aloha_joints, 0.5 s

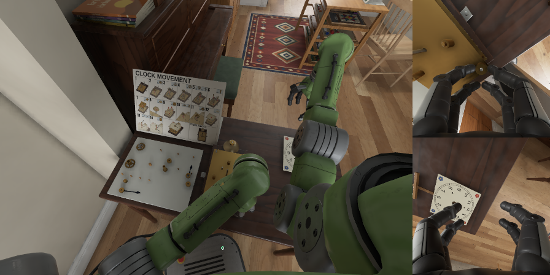R joints 35 24 67 21 58 -145 23, 520 -500 204, 0 0 -100, 100 0 0, 69, tips 18 -43 146, 18 43 147, -18 43 147, -18 -43 147. L joints -66 -33 96 43 51 -136 141, 238 -148 114, 0 0 -100, -91 -41 0, 20, tips 18 18 147, 18 -18 147, -18 -9 147, -18 9 147. Torso joints 690. Base. Camera 103 -18 745, 55 -12 -82, -21 -98 0
[-1.146, -0.572, 1.681, 0.755, 0.890, -2.373, 2.455, 0.16, 0.018, 0.018, 0.147, 0.018, -0.018, 0.147, -0.018, -0.009, 0.147, -0.018, 0.009, 0.147, 0.603, 0.411, 1.169, 0.364, 1.009, -2.530, 0.406, 0.55, 0.018, -0.043, 0.146, 0.018, 0.043, 0.147, -0.018, 0.043, 0.147, -0.018, -0.043, 0.147, 0.690, 0.000, 0.000, 0.000]

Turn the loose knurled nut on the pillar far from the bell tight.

[-1.146, -0.572, 1.681, 0.755, 0.890, -2.373, 2.455, 0.00, 0.018, -0.002, 0.138, 0.018, 0.009, 0.134, -0.018, 0.021, 0.131, -0.018, -0.020, 0.132, 0.603, 0.411, 1.169, 0.364, 1.010, -2.530, 0.406, 0.55, 0.018, -0.043, 0.146, 0.018, 0.043, 0.147, -0.018, 0.043, 0.147, -0.018, -0.044, 0.147, 0.690, 0.000, 0.000, 0.000]
